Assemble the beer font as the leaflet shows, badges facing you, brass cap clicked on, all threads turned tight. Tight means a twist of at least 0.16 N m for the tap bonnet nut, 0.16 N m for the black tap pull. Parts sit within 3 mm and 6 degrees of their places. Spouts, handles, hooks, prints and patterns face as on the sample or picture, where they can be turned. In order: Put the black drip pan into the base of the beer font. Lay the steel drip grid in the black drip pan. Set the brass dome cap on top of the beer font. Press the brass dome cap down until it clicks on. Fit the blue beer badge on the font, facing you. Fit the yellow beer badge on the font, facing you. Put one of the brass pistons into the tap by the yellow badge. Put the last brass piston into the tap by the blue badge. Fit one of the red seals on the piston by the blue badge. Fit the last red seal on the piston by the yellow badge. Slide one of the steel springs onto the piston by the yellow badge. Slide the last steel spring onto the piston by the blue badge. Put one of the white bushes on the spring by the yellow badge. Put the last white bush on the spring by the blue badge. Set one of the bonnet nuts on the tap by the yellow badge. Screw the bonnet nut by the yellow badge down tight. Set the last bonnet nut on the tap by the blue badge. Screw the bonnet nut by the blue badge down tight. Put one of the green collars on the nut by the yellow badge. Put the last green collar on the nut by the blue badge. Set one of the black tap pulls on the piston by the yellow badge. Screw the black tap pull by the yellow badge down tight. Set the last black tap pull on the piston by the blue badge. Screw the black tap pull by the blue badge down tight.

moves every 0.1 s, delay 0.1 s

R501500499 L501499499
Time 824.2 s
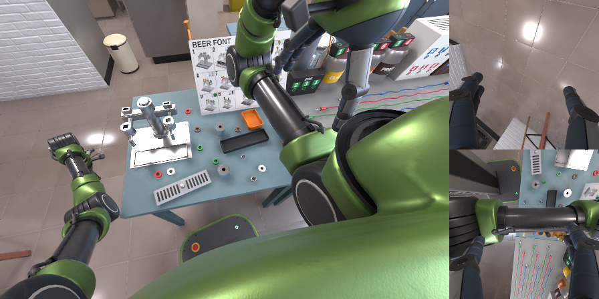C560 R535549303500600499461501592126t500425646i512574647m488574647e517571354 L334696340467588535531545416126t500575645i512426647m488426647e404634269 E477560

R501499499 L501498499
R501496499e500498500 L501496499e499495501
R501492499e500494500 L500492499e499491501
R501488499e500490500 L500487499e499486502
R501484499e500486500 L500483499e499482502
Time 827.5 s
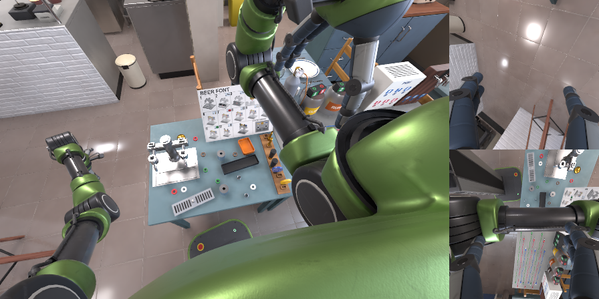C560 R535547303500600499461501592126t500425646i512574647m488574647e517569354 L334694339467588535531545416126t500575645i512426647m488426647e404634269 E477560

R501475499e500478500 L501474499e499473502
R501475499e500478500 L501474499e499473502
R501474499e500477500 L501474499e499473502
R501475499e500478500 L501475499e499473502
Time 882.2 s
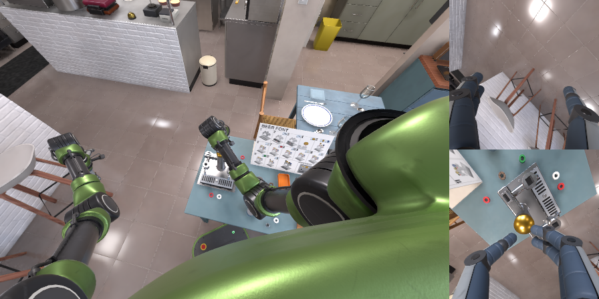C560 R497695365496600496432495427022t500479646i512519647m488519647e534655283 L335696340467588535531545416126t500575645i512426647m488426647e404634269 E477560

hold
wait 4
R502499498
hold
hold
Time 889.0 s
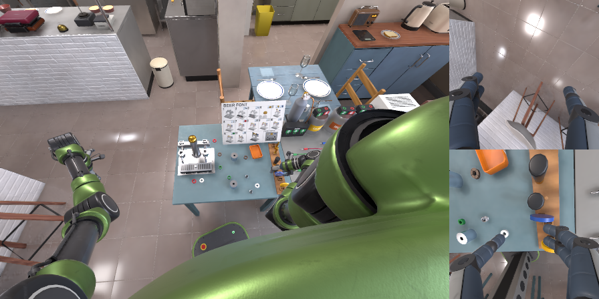C560 R583731341475597508596525492062t500459646i512539647m488539647e557657275 L334696340467588535531545416126t500575645i512426647m488426647e403634269 E477560

R518506506495506511500
R508503502
hold
hold
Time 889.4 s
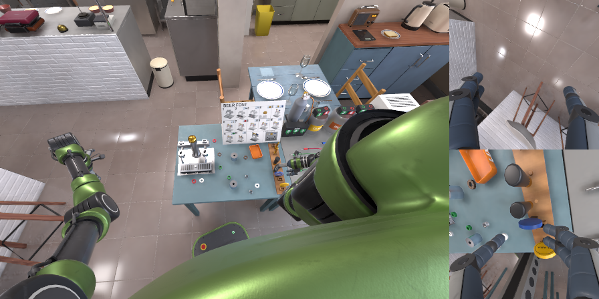C560 R587732343466594506593534485062t500459646i512539647m488539647e564654282 L334696340467588535531545416126t500575645i512426647m488426647e403634269 E477560

R500499499500500500500
hold
hold
R500501499500502500500
R499503498500505500500
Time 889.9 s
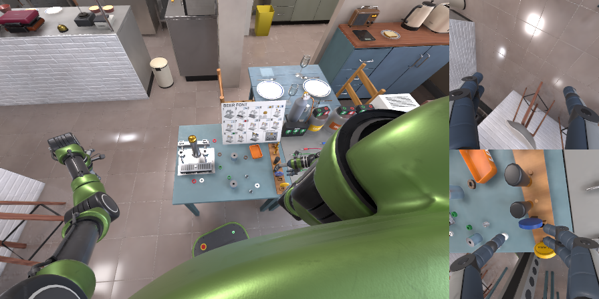C560 R587732343466594506593534485062t500459646i512539647m488539647e565654282 L334696340467588535531545416126t500575645i512426647m488426647e403634269 E477560

R497506498500510500500
R496509498500514500500
R496514498500513500500
R497518498500509500500
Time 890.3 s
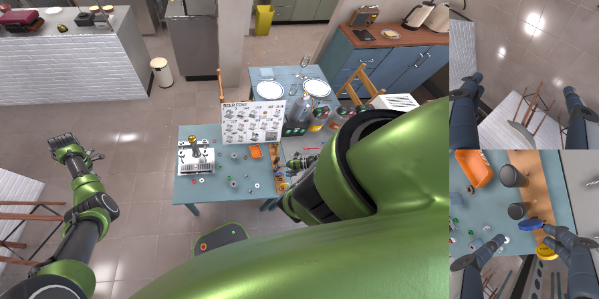C560 R586736343467594510590534472062t500459646i512539647m488539647e562655279 L334696340467588535531545416126t500575645i512426647m488426647e403634269 E477560

R499521499
R500522499
R500519499
R500515499
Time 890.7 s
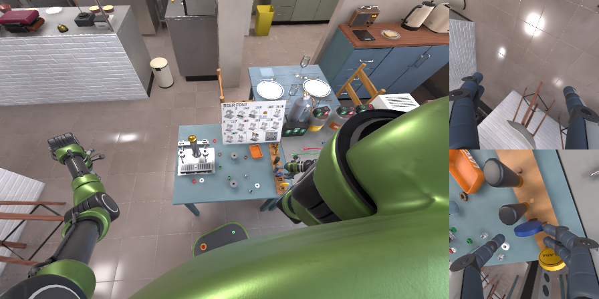C560 R586743343467594511589534469062t500459646i512539647m488539647e564655281 L334696340467588535531545416126t500575645i512426647m488426647e403634269 E477560

R500509499
hold
hold
hold
